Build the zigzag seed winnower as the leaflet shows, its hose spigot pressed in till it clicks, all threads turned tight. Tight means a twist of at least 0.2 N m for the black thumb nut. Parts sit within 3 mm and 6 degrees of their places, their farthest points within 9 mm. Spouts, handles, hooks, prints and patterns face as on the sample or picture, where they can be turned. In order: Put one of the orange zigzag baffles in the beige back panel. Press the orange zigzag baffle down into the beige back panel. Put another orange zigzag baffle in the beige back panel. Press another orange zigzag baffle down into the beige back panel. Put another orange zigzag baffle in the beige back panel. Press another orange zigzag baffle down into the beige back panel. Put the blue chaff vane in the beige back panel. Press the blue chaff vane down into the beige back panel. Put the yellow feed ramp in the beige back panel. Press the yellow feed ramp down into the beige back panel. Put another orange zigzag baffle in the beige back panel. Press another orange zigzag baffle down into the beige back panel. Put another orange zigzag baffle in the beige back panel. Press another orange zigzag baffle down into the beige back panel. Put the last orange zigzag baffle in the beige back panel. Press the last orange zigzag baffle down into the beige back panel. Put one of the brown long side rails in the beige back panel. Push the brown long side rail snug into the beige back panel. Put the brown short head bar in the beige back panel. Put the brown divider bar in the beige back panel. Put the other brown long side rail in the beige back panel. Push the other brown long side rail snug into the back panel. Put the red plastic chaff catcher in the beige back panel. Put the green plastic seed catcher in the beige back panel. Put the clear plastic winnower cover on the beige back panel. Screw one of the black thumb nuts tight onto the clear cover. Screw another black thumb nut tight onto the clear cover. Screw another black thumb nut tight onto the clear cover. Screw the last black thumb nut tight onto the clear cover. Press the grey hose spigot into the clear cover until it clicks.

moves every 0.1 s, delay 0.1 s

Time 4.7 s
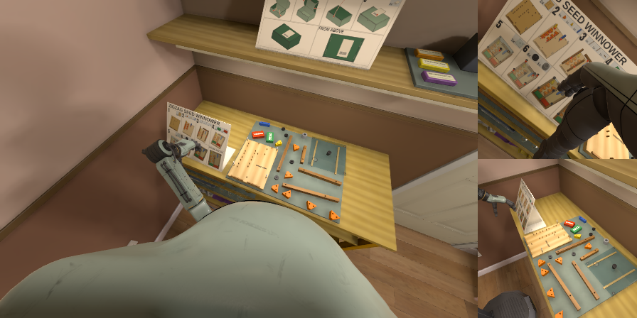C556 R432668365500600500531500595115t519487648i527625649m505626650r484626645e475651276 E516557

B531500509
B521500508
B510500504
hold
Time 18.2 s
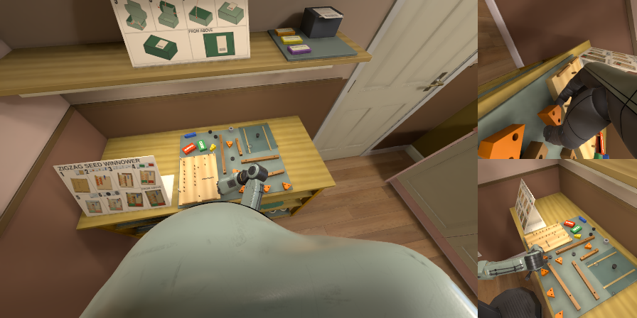C556 R481700339480588542410500457021t519528648i520585650m508552590r487548580e495660250 E480557

Rt500504500i500495500
Ri500495500
Rt500503500
Rt500502499m500500499
R500501500t501507499i501493498m500500497r500500497
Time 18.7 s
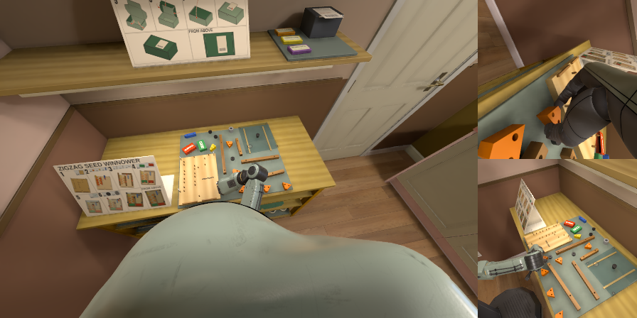C556 R481700339480588542410500457017t519531649i520581650m508552590r487548580e495660250 E480557

Rt501511498i502488497m500499496r500500496
Rt501511498m500500496
Rt501513497i502488497m500500496r500500497
Rm500500496r500500497
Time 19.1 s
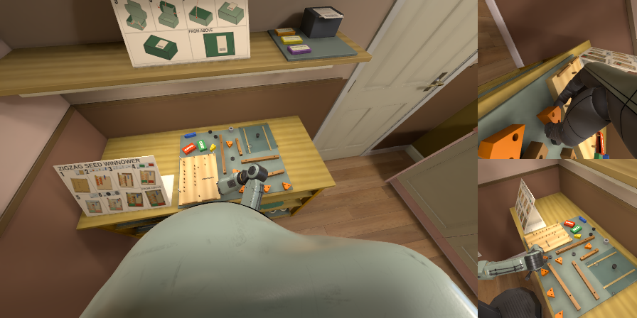C556 R481700339480588542410500457015t519532648i520580650m508552586r487548576e495660250 E480557

Rm500500496r500500497
Rm500500496r500501497
Rm500500496r500501497
R500497500
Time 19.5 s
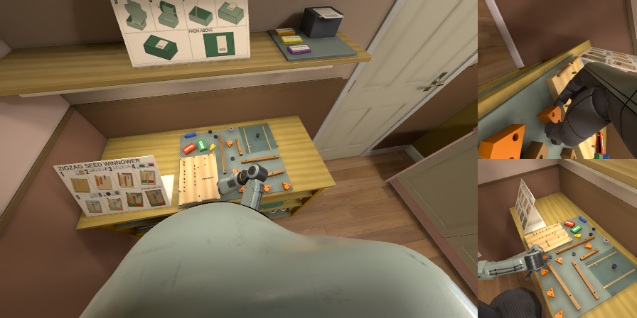C556 R481700339480588542410500457015t519532648i520580650m508552580r487549572e495660250 E480557

R500490500m500500497r500501497
R500481500
R500472500m500501498r500501498
R498472506500501500500
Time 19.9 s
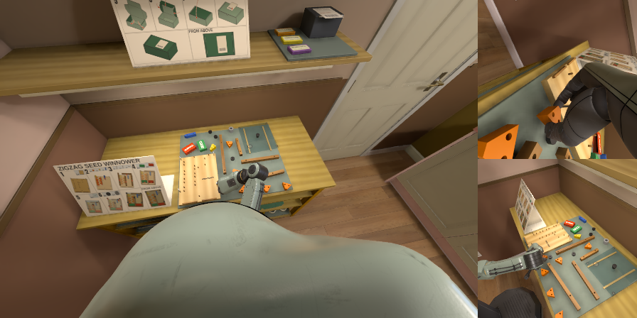C556 R481694339480588542410500457015t519532648i521580650m508552577r487550569e495660252 E480557

R495479516500503500500m500502499r500501499
R489489528500505500500
R480496537500507501500
R466499533500509501500
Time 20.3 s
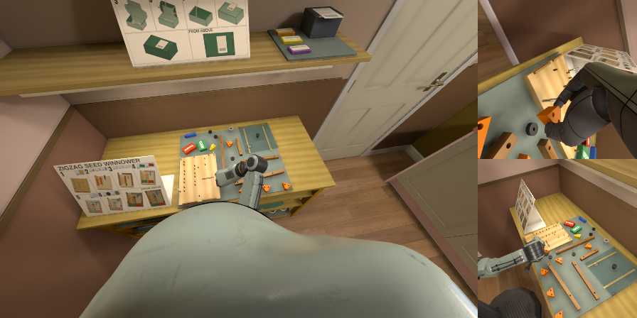C556 R477686348483588543407500463016t519532648i521580650m508554576r487551568e497659260 E480557

R449500517500510500500
R439500499501510500500
R440499484502508501500
R444499476501506501500
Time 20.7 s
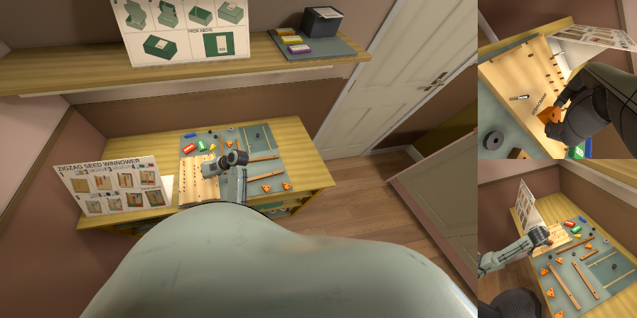C556 R456686353490589545403500476016t519532648i521580650m508554576r487551568e493659256 E480557

R451501476501505501500
R462502481501504501500
R476502487
hold
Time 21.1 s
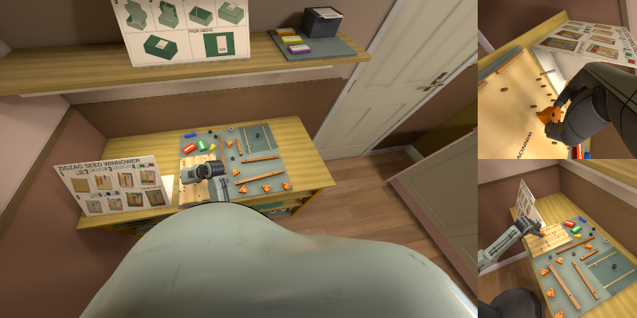C556 R437686344493588546401501483016t519532648i521580650m508554576r487551568e492660249 E480557

hold
R501500500500500501500
hold
R500501500500500501500t502512497
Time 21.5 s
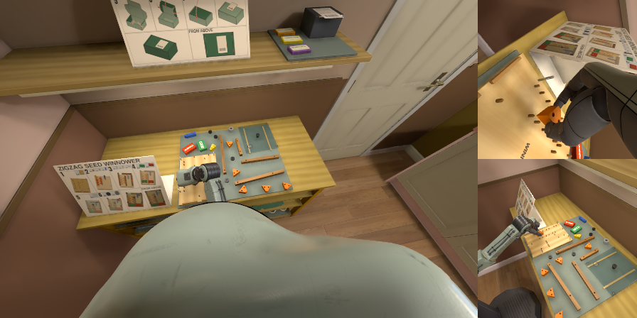C556 R435687344492588546401500483016t519532648i521580650m508554576r487551568e492660248 E480557

R500503501500501502500
R501506501
R501510500
R500511500
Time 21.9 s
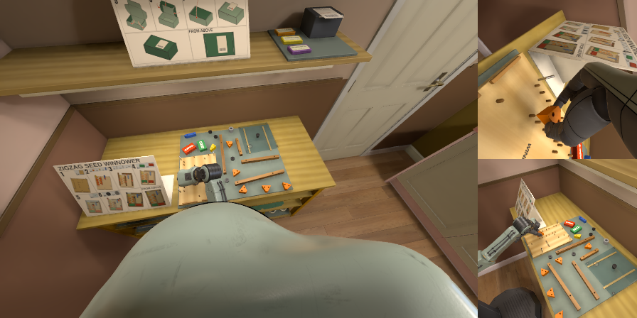C556 R436689344491588546401498484016t520532648i521580650m508554576r487551568e493660247 E480557

R500510500
R500509500
R500508500
R500506500
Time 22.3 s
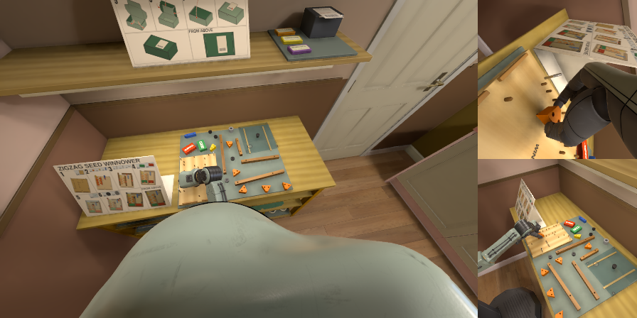C556 R436693344491588546401498484016t520532648i521580650m508554576r487551568e493660246 E480557

R500506500
hold
hold
hold
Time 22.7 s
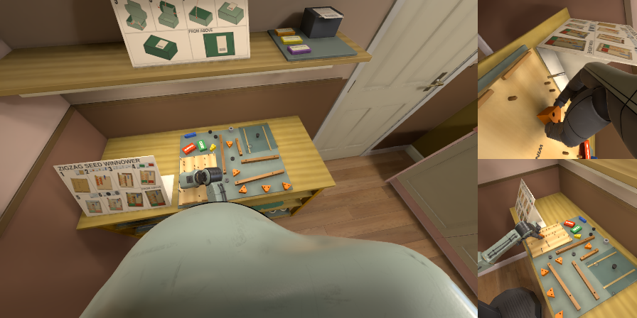C556 R436694344491588547401498484016t519532648i520580650m508554576r487551568e493660246 E480557

Rt502508498i501491498
R500499500500500499500t500502500i500497500
R500494500t500499500i500501500
R500487500
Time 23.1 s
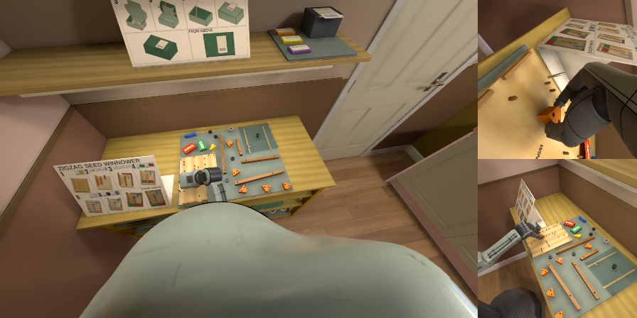C556 R436694344492588546401499484017t519531648i520581650m508554576r487551568e493660246 E480557

R502479501497501499500i500501500
R504476501493503497500t500499500i500501500
R507482503487506495500t500495500i499505500m500499506r500498505
R509491505482509493500t500493501i499506500m500498509r500497508
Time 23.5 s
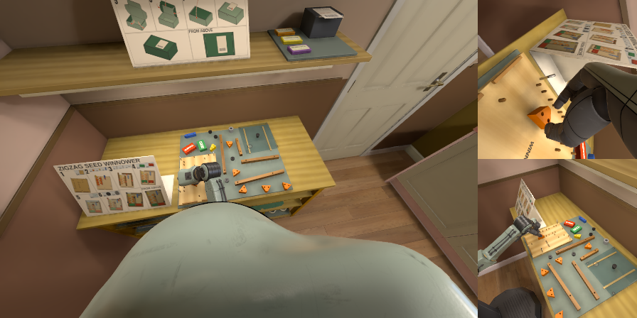C556 R437686344496591540401501487019t519531648i520582650m508554576r487551568e491659254 E480557

R511497506478511493500m500498509r500498509
R513499505477511493500t500497500m500500503r500499507
R511501504481509494500m500500503
R507503503487507496500m500500503r500500502
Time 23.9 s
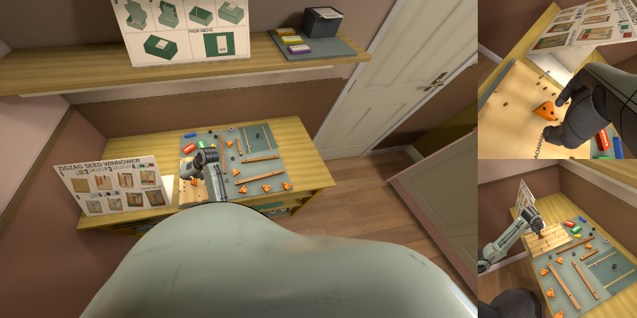C556 R443685345509599509400509501027t519524649i519588650m508553585r487548578e488657268 E480557

R504507501493504498500m500499504r500500501
R501511500m500500503
R500512500
R500511500
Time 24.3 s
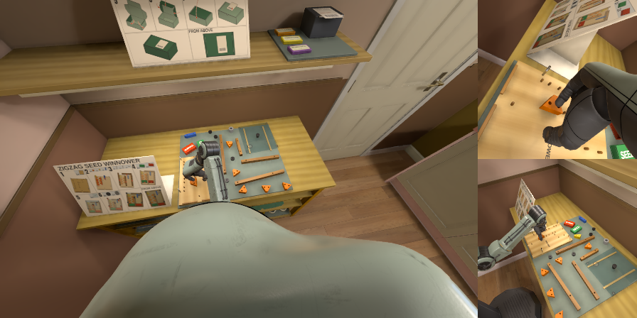C556 R444689345512599499401512505026t519524648i519588650m508552589r487548579e487656270 E480557

R500510500500500500500
R501512500
R501515499i500502500
R502519499
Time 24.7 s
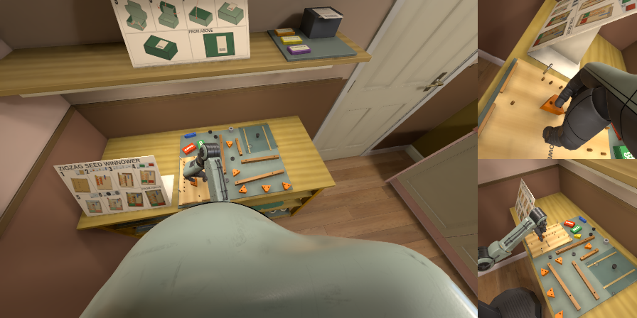C556 R443690346510599500401510505025t519524648i520586649m508552589r487548579e487657270 E480557

R503519499i500504501
R503516499i499506502
R503507499i499507502
R503498499i499508503
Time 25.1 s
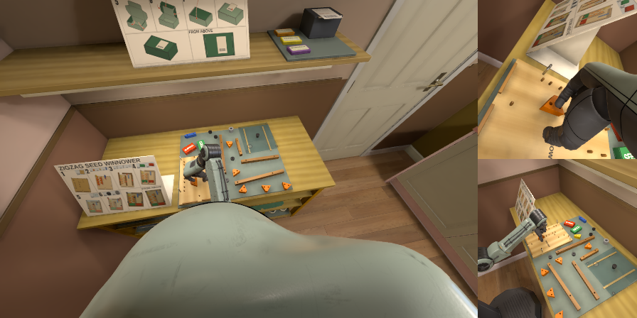C556 R443691346508600500400508505025t519524648i520585648m508552589r487548579e487657270 E480557

R502498499
R500499499
R500500499
hold
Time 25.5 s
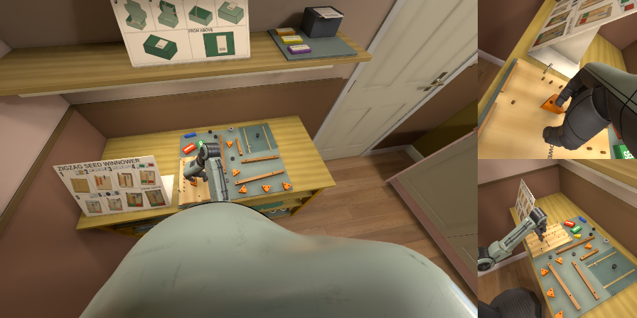C556 R444689345511599499401511506028t519524648i519591651m508552589r487548579e487657270 E480557

R500500500t500499501
R500495500t500496500i500505499
R501490501500501500500t500496500
R508488504500504501500i500501499
